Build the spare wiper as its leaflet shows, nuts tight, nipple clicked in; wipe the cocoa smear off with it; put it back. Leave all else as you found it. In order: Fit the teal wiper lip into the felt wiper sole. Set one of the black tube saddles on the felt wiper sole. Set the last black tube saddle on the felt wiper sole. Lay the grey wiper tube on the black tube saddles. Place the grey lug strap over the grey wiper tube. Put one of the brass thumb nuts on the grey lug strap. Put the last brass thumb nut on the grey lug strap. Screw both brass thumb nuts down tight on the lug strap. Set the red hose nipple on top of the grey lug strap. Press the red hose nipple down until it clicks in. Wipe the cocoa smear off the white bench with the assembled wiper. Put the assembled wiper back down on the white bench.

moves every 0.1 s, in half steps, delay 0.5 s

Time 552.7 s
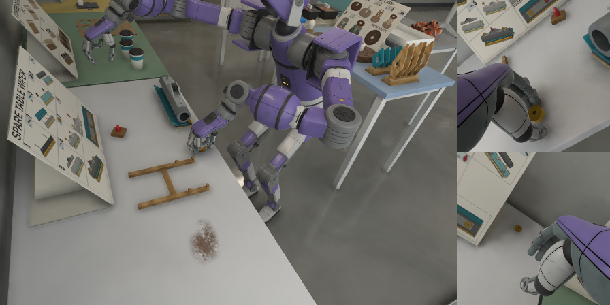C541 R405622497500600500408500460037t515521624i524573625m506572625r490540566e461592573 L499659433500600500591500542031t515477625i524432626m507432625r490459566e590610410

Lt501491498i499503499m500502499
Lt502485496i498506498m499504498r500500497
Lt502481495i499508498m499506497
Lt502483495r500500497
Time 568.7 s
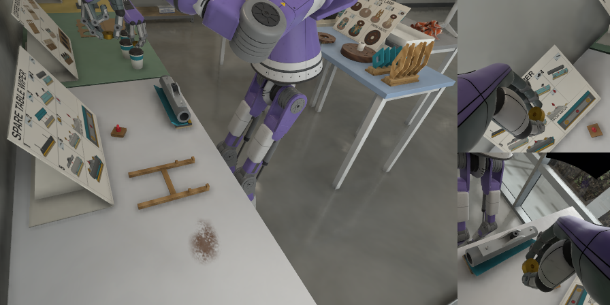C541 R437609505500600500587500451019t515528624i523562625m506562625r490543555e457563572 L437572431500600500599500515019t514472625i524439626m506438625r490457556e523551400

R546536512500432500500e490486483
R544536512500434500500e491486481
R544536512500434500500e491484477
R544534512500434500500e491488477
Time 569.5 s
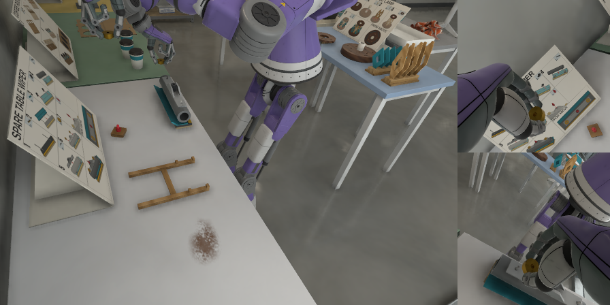C541 R457625510500600499587501549019t515528624i523562625m506562625r490543555e454562563 L437572431500600500599500515019t515473625i524439626m506438625r490457556e523551400

R502506500500496500500
hold
R500498500
R498500500
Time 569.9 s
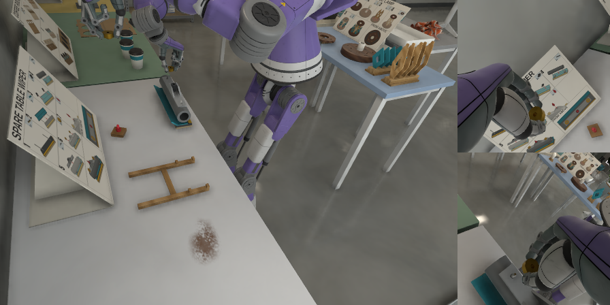C541 R464632512500600500565500576019t515528624i523562625m506562625r490543555e453561558 L437572431500600500599500515019t515473625i524439626m506438625r490457556e523551400

R490504501
R482508501
R480510501
R482510501
hold
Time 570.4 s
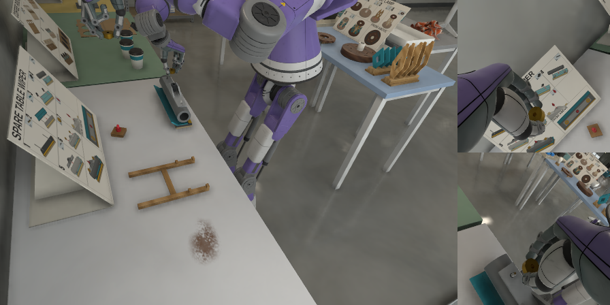C541 R464633512500600500564500577019t515528624i523562625m506562625r490543555e453561558 L437572431500600500599500515019t514473625i524439626m506438625r490457556e523551400

R496502501
hold
hold
hold
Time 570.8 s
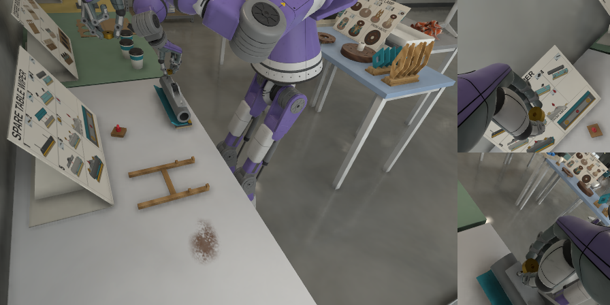C541 R460635512500600500564500577019t515528624i523562625m506562625r490543555e453562557 L437572431500600500599500515019t514473625i524439626m506438625r490457556e523551400

R500504498
R500508498500502500500
R500510500
R500510500
R500510500
R500508500
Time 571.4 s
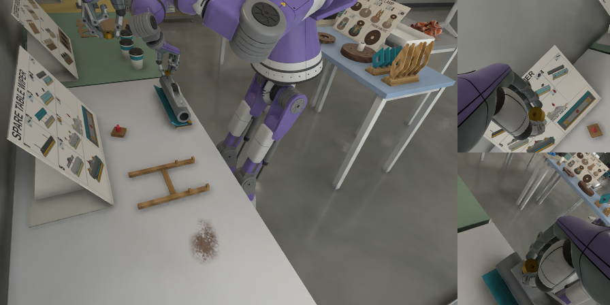C541 R459635512500600500564500577019t515528624i523562625m506562625r490543555e453562557 L437572431500600500599500515019t514473625i524439626m506438625r490457556e523551400

R500504500
Lt502489498
hold
hold
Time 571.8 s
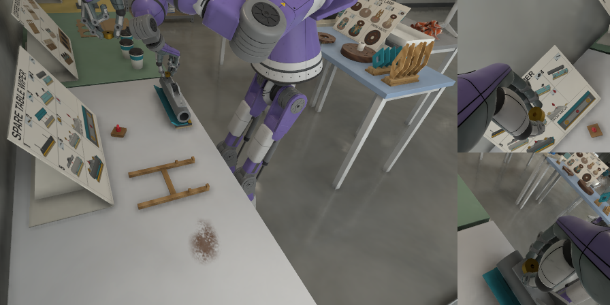C541 R459638512500600500564500576019t515528624i523562625m506562625r490543555e454563557 L437572431500600500599500515019t514473625i524439626m506438625r490457556e523551400

L514520512500494500500
L530544526500488500500
L546568540500482500500
R500500500 L555582549500478500500t502487497i499508497
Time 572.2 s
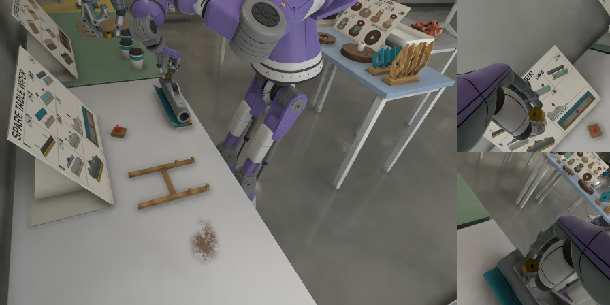C541 R459639512500600500564500576019t515528624i523562625m506562625r490543555e454563556 L437572431500600500599500515020t514473625i524439626m506438625r490457556e523551400

L562592554500474500500t502485496i499509497m499506497
L564594555500474500500t502484496
L565596557500474498500
L564596555500474498500i498509497
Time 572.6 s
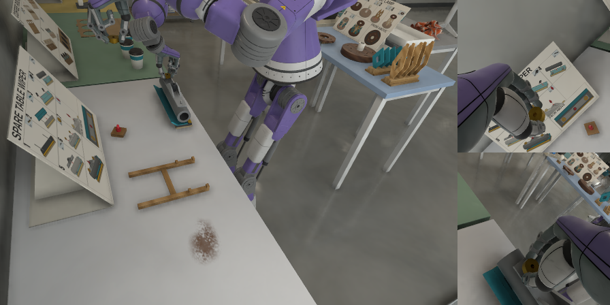C541 R459639512500600500564500576019t515528624i523562625m506562625r490543555e454563557 L442578435500600500598500521020t514473625i524439626m506439625r490457556e525557400

L565596557500474498500t502486497i498508498m500504499
L565596557500474500500t502488497
L564594555500474500500i499507498m500503499e518560544
L560586550500478500500t501489497i499508497m500504498
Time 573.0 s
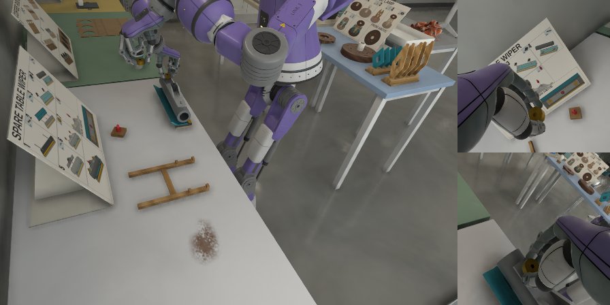C541 R459639512500600500564500576019t515528624i523562625m506562625r490543555e454563557 L455598446499600500592500539019t514473625i524439625m506439624r490457556e530570403

L544572538500484498500
L525552523500490498500
L511526508
L505510503500498500500
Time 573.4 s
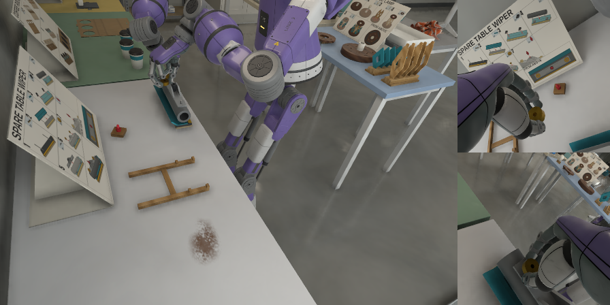C541 R459639512500600500564500576019t515528624i523562625m506562625r490543555e454563556 L470619458500600500582500557019t514473625i524439626m506439625r490457556e534584412

hold
L500500500
L498500500
L497504510
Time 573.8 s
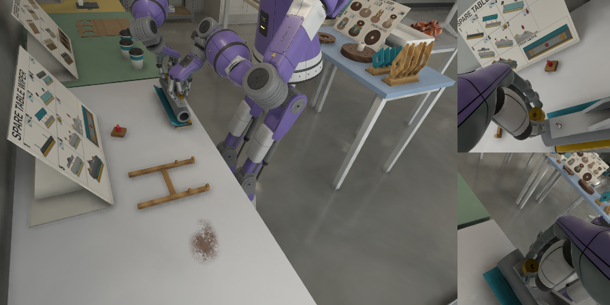C541 R459639512500600500564500576019t515528624i523562625m506562625r490543555e454563556 L478633465500600500576500565019t514473625i524440625m506439625r490457556e537591418

L495508521
L495510523
L495510521
hold
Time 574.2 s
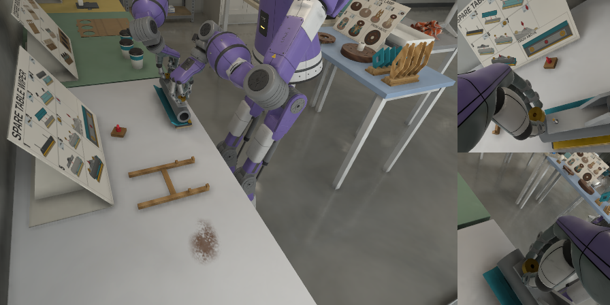C541 R459639512500600500564500576019t515528624i523562625m506562625r490543555e454563556 L478633466500600500575500566019t514473625i524440625m506439625r490457556e537591418

hold
L500500500
hold
hold
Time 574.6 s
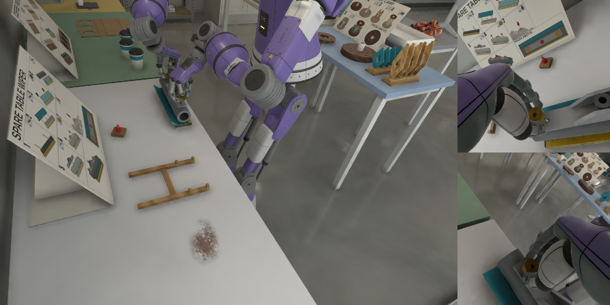C541 R459639512500600500564500576019t515528624i523562625m506562625r490543555e454563556 L477636470500600500575500566019t514473625i524440625m506439625r490457556e536593422

L500504500
L500508500
L500510500
L500510500
L502510500
L502508500e498498498
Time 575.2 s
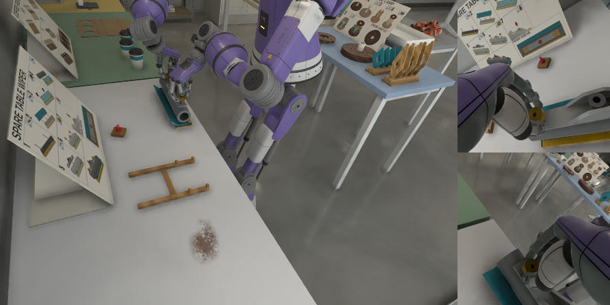C541 R459639512500600500564500576019t515528624i523562625m506562625r490543555e454563556 L477636471500600500575500566019t514473625i524440625m506439625r490457556e536593423

L500506500
Lt502487497
L500500500t502486497i498508498
Lt502485497
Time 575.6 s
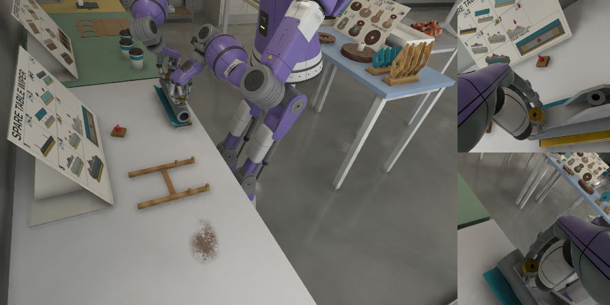C541 R459639512500600500564500576019t515528624i523562625m506562625r490543555e454563556 L477638471500600500575500566019t514473625i524440625m506439625r490457556e536594423

L500500500i498509497m500504499
hold
hold
hold
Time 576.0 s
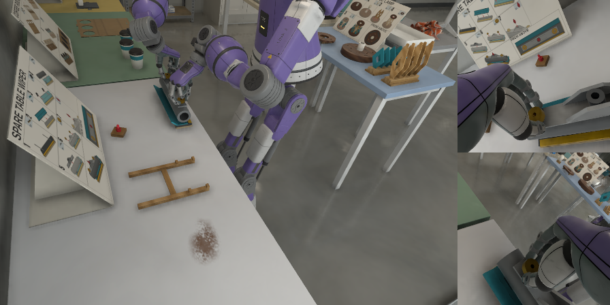C541 R459639512500600500564500576019t515528624i523562625m506562625r490543555e454563556 L477638471500600500575500566019t514473625i524439626m506439625r490457556e536594422

R502500500500548500500t501516495m500491496 L498502500500548500500t502487497i499508498
R502500500500596500500t502517495 L498502502500596500500i499508497e520444416
R502500500500614500500i499494498 L498500502500616500500t503484496i498509497
R502500500500614500500e519500578 L498502502500616500500t502482495i498510496m500505498e516418415
R502500500500616498500 L501502504502618500500t502480494i498511496m500506497
R502500500498612498500 L501502504502614500500m500505498
R502500500498596500500 L500500502502598500500e459408467
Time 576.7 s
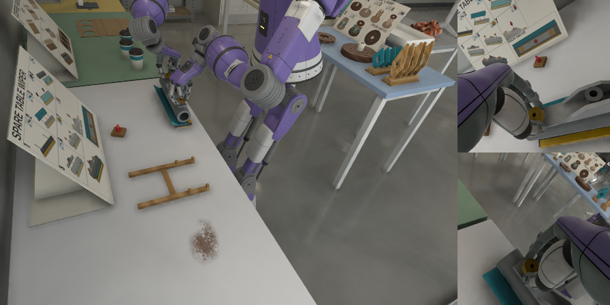C541 R460639512500600500581500559019t515528624i524562625m506562625r490543555e455564562 L477639471500600500589500546019t514473625i524440626m506439625r490457556e538588414

R502500500498580500500 L501500504504582499500
R502500498498574500500e524484557 L501500504504576499500
R502500498498564500500 L498500502502566500500
R504498497498552500500 L498500500500552500500e441438523
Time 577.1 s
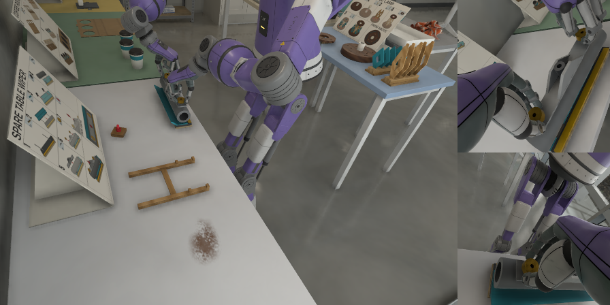C541 R460639512500600501597500477019t515528624i524562625m506562625r490543555e460564579 L477639471500600499593499462018t514473625i524440625m506440624r490457556e538570399

R504498497498546500500 L496500501500546500500e476486516
R501500496498546500500 L498500502500546500500e503530508
R501500496500546500500 L501500504502548500500e513550506
R501500496500556500500e526504527 L501500504502558500500e506558515
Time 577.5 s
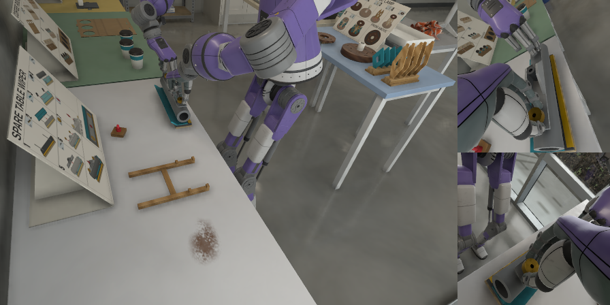C541 R460639512500600501567501426019t515528624i524562625m506561625r490543555e466562591 L477639472500600500554500416018t513474625i524441625m505440624r490457556e523550399

R501500496500568500500e539520533 L501500504502570500500
R503500495498576500500e549534531 L501500504500578500500
R503500495498580502500e554544525 L501500506500584500500
R501500494498580502500 L503500506502584500500
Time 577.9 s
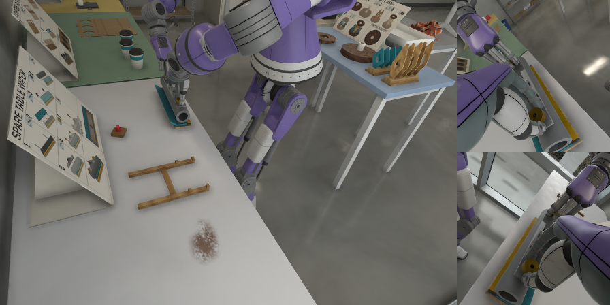C541 R460639512500600501536501407019t515528624i524562624m506561625r490543555e470559597 L477639471500600499522499402018t514474625i524441625m506440624r490457556e522553401

R499500494498584502500t505519494i499496499 L503500504502586500500
R499500494498600502500 L503500504500600500500
R499500494500612502500 L503500504500612500500e439494579
R497498494500616502500 L501500504500616500500t499480495i498510497m501503499
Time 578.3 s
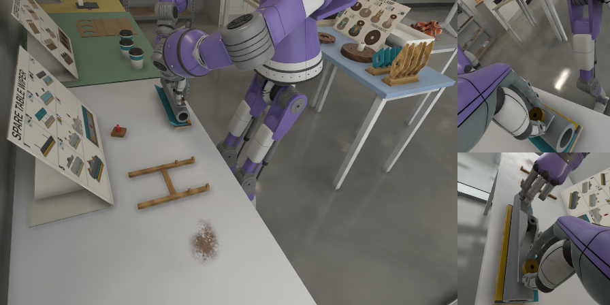C541 R460639512501600501484501401019t513527624i523561624m506561625r490543555e479565603 L477639471500600499469499405018t515474625i524440625m506441624r490457556e516559408

R497498494500606502500 L501500504500606500500
R501498496500562502500 L501498504500562498500
R503498495500524502500t507518495 L501500506500524498500e487492520
Lt498483495
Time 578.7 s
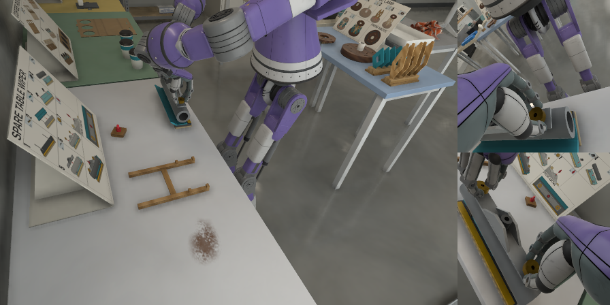C541 R460639511501600501425501433019t513527624i523560624m506561625r490543555e490580600 L478639471499600500416500446018t516474625i524440625m506441624r490457556e505560422

L499500506500502502500t498485495i497511496
Lt497486496m499504498
Lt497487496i498511496
Rt504512497i499496499m500493497 Lt498491497i499509497m500503499
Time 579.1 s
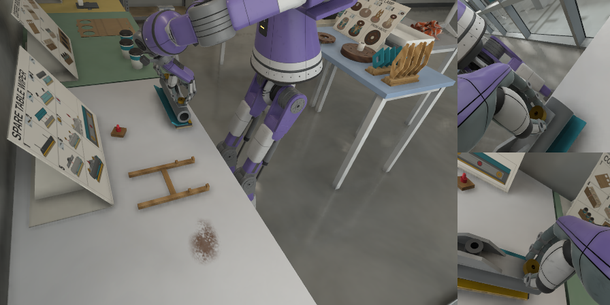C541 R459639511500600500401500488019t513529624i523562625m506562625r490543555e497594590 L478638471501600500400501503018t516472625i525438626m507439625r490457556e499558431

Rt501503499i500499499m500498499 Lt500497500i500503500m501501500
R501500496500498500500t500499500i500501500m500501500 Lt501501500i499499500m501499500
Rt500499500i500501500m500501500 Lt501501500i499499500m500499500
R502500498502488500500t500498500i500502500m500501500 L500500502500490500500t500502500i499499500m500498500
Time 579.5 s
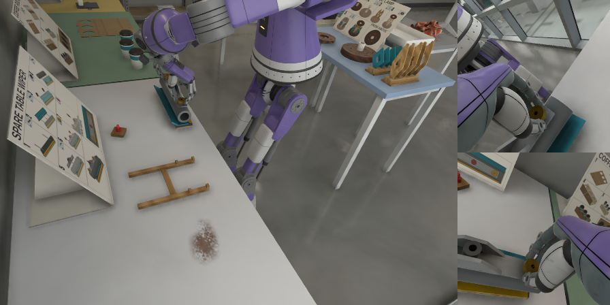C541 R459639511500600500401500489019t514529624i523562625m506563625r490543555e497594589 L478639471500600500400500504018t515471625i525438626m506439625r490457556e499558431

R502500500502448500500t500498500i500503500m500501500 L498502500500448500500t500503500i500498500m500497500
R502500500500406500500t500495500i500506500m500506499r500499502e452410574 L498502498500406500500t500506500i500493499m500493500r500501502
R502500502500386500500t501496500i500506500m500507499r500499505 L497502496500386500500t499505500m500492500r500501505e550510426
R503502504500388498500m500504500r500499506 L495500497502388500500t499502499m499494500r500502506
R501500506500398498500r500499506 L497502496502398500500t499500500i499499500r500502506
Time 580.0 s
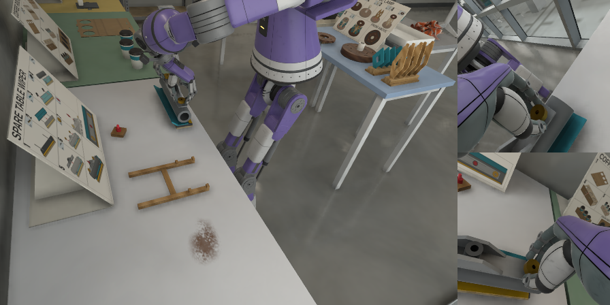C541 R460639511500600500401500485023t514527624i523564625m506565626r490543555e497594590 L478639472500600500400500501022t516473625i524435626m507438625r490457556e499558431

R501500506498412498500r500499505 L499502496502410500500r500501505e556500437
R501500504498420498500i500501501r500499504 L500500498500420500500
R496500503498420500500e449454481 L500500498500420500500
R496500503500420500500 L500502498502422502500r500500501
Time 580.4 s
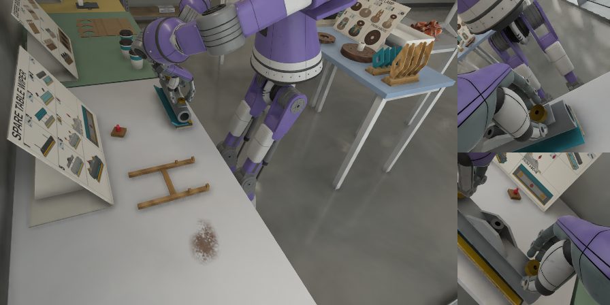C541 R460639511500600501438501421034t515523624i523570625m506572625r490542560e486574603 L477639472500600500426500432035t515478625i524428625m507429625r490459561e508560417

R496498503500422500500e461486467 L499500496502422502500
R500498500500426498500 L501500496500428502500
R498498500500430498500 L502500498500432500500
R500500500500434498500 L502500502502436500500e542522482
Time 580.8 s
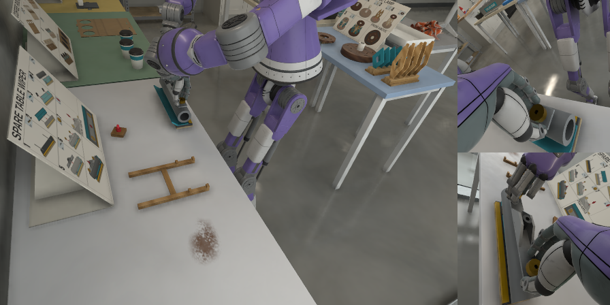C541 R461639512500600500497500400034t515522624i523572626m506571625r490540566e476563602 L477639471500600499481499402035t515478625i523428626m506428625r490460565e519560406

R498500500500430500500 L503500504502432500500e575574489
R500500500500424500500 L504502499500424500500e585596502
R498500500502418500500 L501500494498416500500
R498502500502406500500 L499502494498404500500
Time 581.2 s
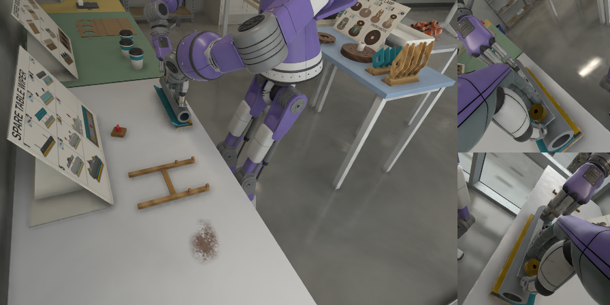C541 R460639512500600500550500413034t515522624i523572626m506571625r490540566e469562595 L477639470500600499536499407035t515478625i523429625m506428625r490460566e526556399

R496500501502392502500e465506412 L499500496498392502500
R498500500502388502500 L500500498498386502500
R496500499502386502500 L502500500498384500500e501586589
R498502498502384502500 L504502501498382500500
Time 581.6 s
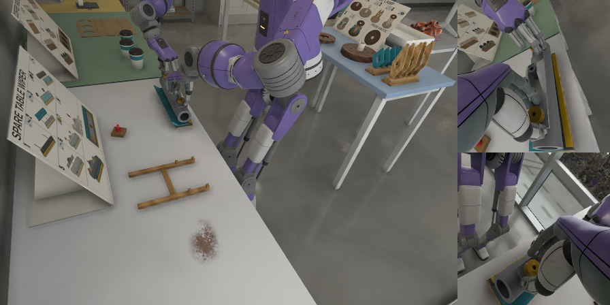C541 R460639512500600499588500453034t515522624i523572626m506571625r490540566e463566584 L478639471501600500579499439035t515478625i523429626m506428625r490460566e542572399

R498500498502392502500e485490436 L502502502496388501500e477566608
R498500500502430502500 L504502501498428498500
R498500500502472502500 L504500501498472498500
L502502500
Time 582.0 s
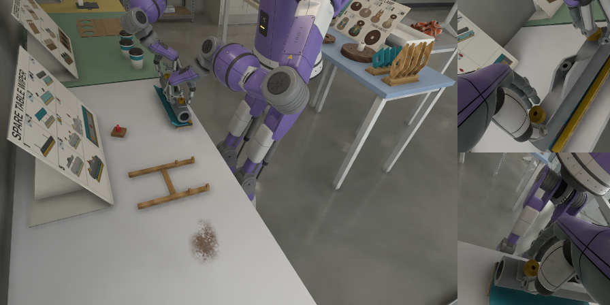C541 R460639512500600499594500534034t515522624i523572626m506571625r490540566e457567566 L478639470500600501598500518035t515478625i523429626m506428625r490460566e547591413

hold
Rt500501501i500497500m500498500 Lt500496500i500503500m500502500
R500500500500500500500t500507501i500491500m500492500 Lt500493500i500508500m500507500
Rt500511500i500494500m500490500 Li500508500m500511500
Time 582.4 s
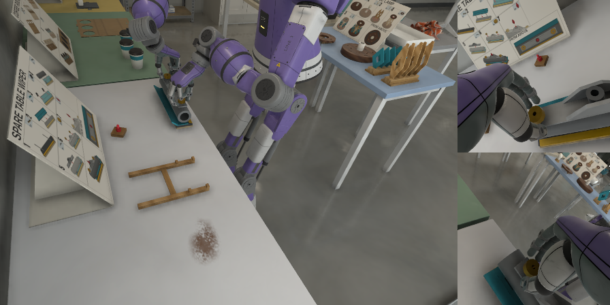C541 R459639512500600500564500577034t515522624i523572626m506571625r490540566e455565557 L478639470499600501575500566035t515478625i523429626m506428625r490460566e544600428

Rt500506500i500493500m500495500 Lt500494500i500506500m500505500
Rt500503499i500498499m500499499 Lt500499500i500502500m500504500
Rt501509497i500495498m500496497r500500499 Lt501493498i500503499m500501499r500500499
R500500500500504500500t501515495i499494498m500493497r500500497 L500500500500504500500t501486496i499506498m500504498r500500497
R500500502500542500500t501512497i499495499m500494498 L500502500500542500500t502481494i499509497m500506497
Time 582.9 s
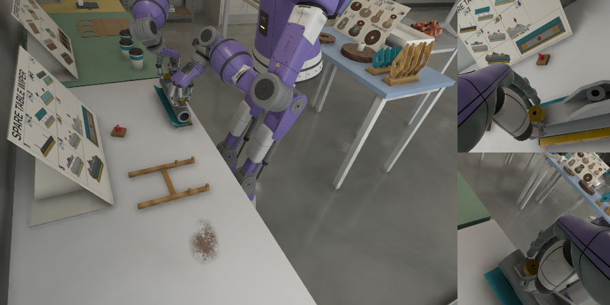C541 R459639512500600500564500577025t515526625i524566626m506566626r490540566e455565557 L478639470500600500575500566025t515473625i523434626m506433625r490460566e544600428

R502500502500588500500r500500497 L498500498500588500500t501483494r500500497e518452413
R502500500500612500500t501513496m500493497r500500497 L498500498500612498500t501483495i499511497m500507498r500500497
R500500500500618500500t502515496i499494498m500492497e519502578 L498500500500618498500e510418400
R500500500498614500500t502516495i499493498m500491497r500501497 L500500502502616500500t502483495r500500497
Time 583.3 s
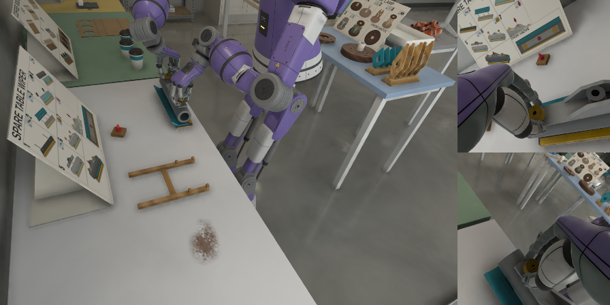C541 R459639512500600500564500577020t515529624i524562625m506564625r490540565e455565557 L478639470500600500575500566020t515472625i524436626m506437625r490460565e544600428

R500500500498612500500 L502502502502614500500
R500500500498602500500r500501497e532488582 L502502502502602500500t497481494i498510497r500499497e457412452
R500500500500592500500 L499500496502592500500t494482494i498507498m499508496
R500500502500582500500 L497500494502582498500t492484495i499503499m499510496r500499498
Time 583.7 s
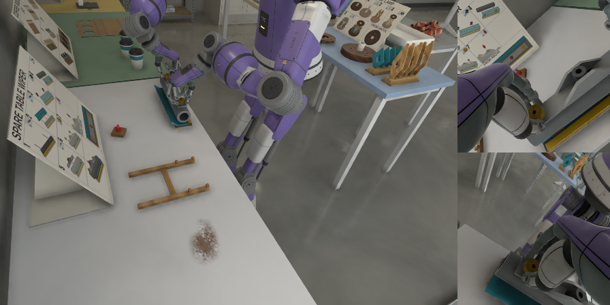C541 R460639512500600501598500522019t515529624i524562625m506564625r490540561e458567569 L478639470501600498600500506018t515470624i524437626m506438625r490460561e547587408

R500500502498578500500r500501499 L495500495502578498500t493488496m500512495r500499499e437440501
R500500502498576500500 L495500497500576500500r500499499
R500500502500576502500 L496500499500576500500r500499499
R500500502500576502500 L498500502502576498500r500499499
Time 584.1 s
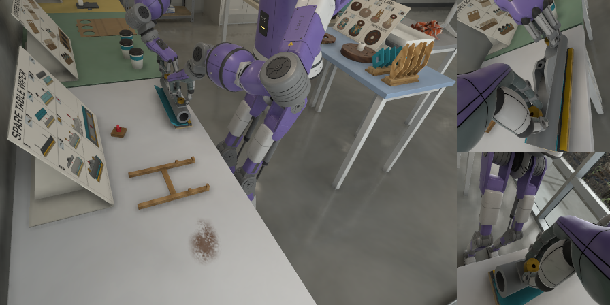C541 R460639512500600501584500445018t515530624i524562625m507565625r490542558e465565586 L478639471500600499574499433012t521466624i523442624m506436626r490459558e539569398

R502500500498578500500e535504535 L499500504502580498500
R504500497498580500500e551530531 L501498506500582500500t496488496i500502499m499510496
R504500497500582500500e562552523 L499498506500584500500
R501500496500584502500 L499498506500586500500
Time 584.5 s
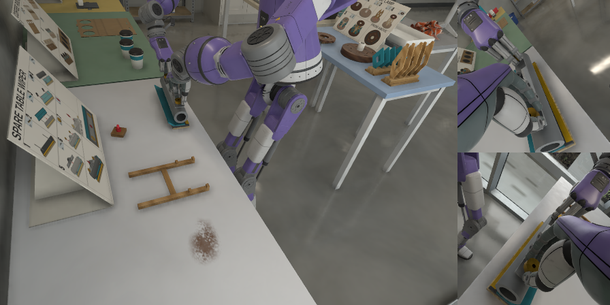C541 R460639512500600501539500408018t515530624i524562625m507564625r490543556e471562597 L477639470499600499525499403013t517467624i523443624m507436625r490458556e528561400

R501500494498590502500t503518495i499496499m499493497r500501499 L499500508500592498500
R499498494498604502500 L501500508500606498500t494485495m500507497e432494576
R499498494500612502500 L501498510500612500500e435488580
R499498494501616504500e573622419 L501498508500616500500t492486495i500501500e445486579
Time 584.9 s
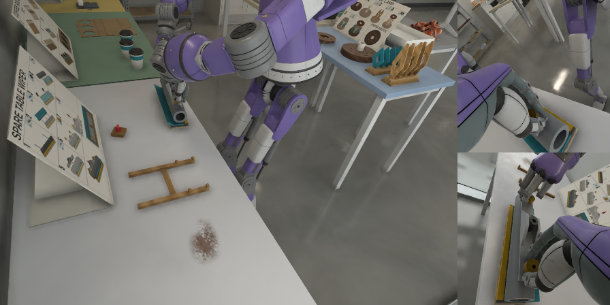C541 R460639512501600501482501402018t515528624i524560625m507563625r490543556e481567604 L477639470499600500467499406012t517468624i523445623m506438625r490457556e518562408

R501498494501594504500 L501498508500596498500m499509496e461488564
R503498495500552502500t506517495i500498499m500491496 L499498506500554498500
R503498495
Lt495489496m500513495
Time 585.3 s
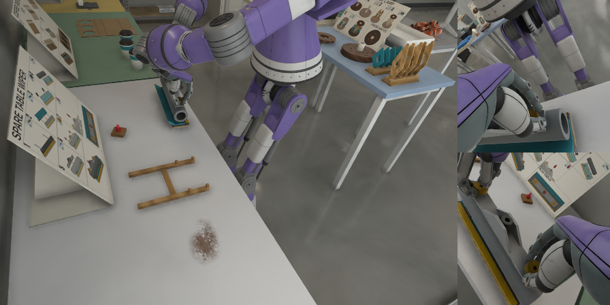C541 R460639512501600500421501438018t513528624i523559625m506563625r490543556e493583600 L478639470499600500413500451012t519468624i523445623m506438625r490457556e505561423

Rt505514496i499495498m500488495
Rt502508498i499497499m500493498 Lt497494498m500507497
Rt500501500i500499500m500499500 L499498506500498502500t500499500i499500500m499501500
Rt500499500i500501500m500501500 Lt500501500i500499500m499499500
